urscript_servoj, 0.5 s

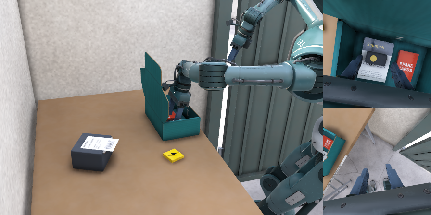R joints 127 36 -115 123 94 -70 83, 418 -119 226, 35 0 -94, 0 -100 0, 41. L joints 93 36 -109 90 78 -75 105, 534 213 58, 17 18 -97, 74 -68 1, 67. Torso joints 390. Base. Camera -23 1334 756, 42 -78 -47, -88 -48 1
servoj([2.2240, 0.6319, -2.0088, 2.1523, 1.6361, -1.2278, 1.4541]) # right
rq_move(159) # right
servoj([1.6150, 0.6249, -1.9050, 1.5724, 1.3552, -1.3128, 1.8351]) # left
rq_move(99) # left
set_torso([0.390])
set_base([0.000, 0.000, 0.0000])

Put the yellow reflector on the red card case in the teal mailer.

servoj([2.2216, 0.6309, -2.0109, 2.1540, 1.6317, -1.2255, 1.4576]) # right
servoj([1.7645, 0.8882, -1.8878, 1.8976, 1.3847, -1.3694, 1.5852]) # left
rq_move(82) # left
set_torso([0.391])
set_base([0.000, 0.000, -0.0002])
